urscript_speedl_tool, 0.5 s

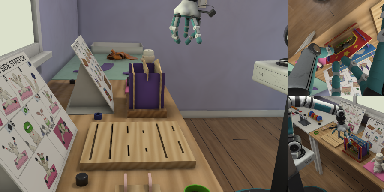R 154 119 1140, -13 99 -1, -99 -13 -8, 25, tips 0 -20 146, 112 -36 129, 12 16 146, -12 17 146, -112 -36 129. Base. Camera 399, 1 30 96, 100 -2 0

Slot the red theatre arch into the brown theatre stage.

halt
